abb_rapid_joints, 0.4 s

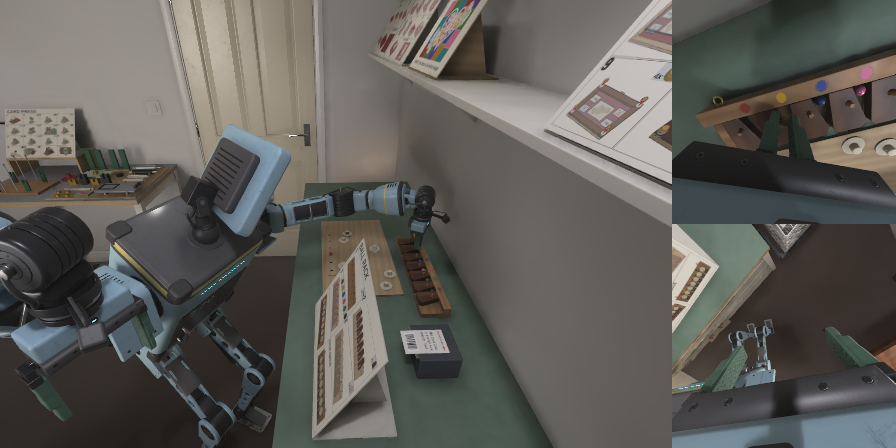R joints 33 136 30 91 140 -109 23, 376 -381 385, 0 0 -100, 0 -100 0, 110. L joints 122 58 -73 49 -102 101 -12, 568 609 67, -2 1 -100, -2 -100 -1, 14. Torso joints 309. Base. Camera 794 -489 793, -41 76 -51, 88 47 0
T_ROB_R: MoveAbsJ [32.9,135.6,30.1,91.1,139.7,-109.2,23.1], vmax, fine, tool0;
T_ROB_R: g_MoveTo 110.0;
T_ROB_L: MoveAbsJ [121.6,58.3,-73.3,48.5,-101.6,101.4,-12.0], vmax, fine, tool0;
T_ROB_L: g_MoveTo 13.7;
Set_torso [308.6];
Set_base [0.0,0.0,0.0];

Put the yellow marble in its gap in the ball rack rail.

T_ROB_L: MoveAbsJ [119.8,58.7,-73.0,48.6,-100.8,99.8,-12.6], vmax, fine, tool0;
T_ROB_L: g_MoveTo 0.0;
Set_base [-0.1,0.0,0.0];
